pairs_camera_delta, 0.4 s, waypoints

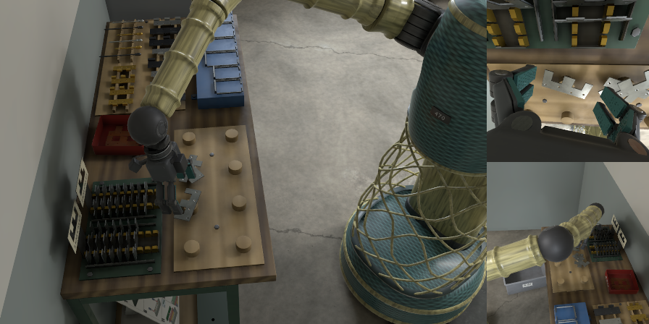R -159 80 1242, 22 69 69, 21 -72 66, 106. Camera 1038, -1 -67 -74

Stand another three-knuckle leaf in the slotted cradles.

position x=+6 y=+7 z=+6 rotation rx=-2.7 ry=+9.8 rz=-5.8
